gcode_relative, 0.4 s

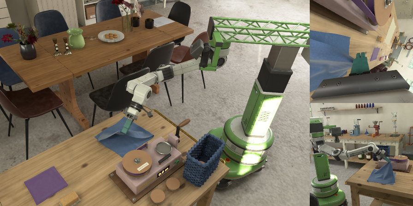R 859 607 997, 36 64 -68, 10 69 71, 2. Camera 712 1565 1966, 0 -78 -63, -100 -5 5

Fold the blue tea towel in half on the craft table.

G91 G1 X9.6 Y-55.2 Z6.3 A-0.4 B8.0 C-7.2 S3.9
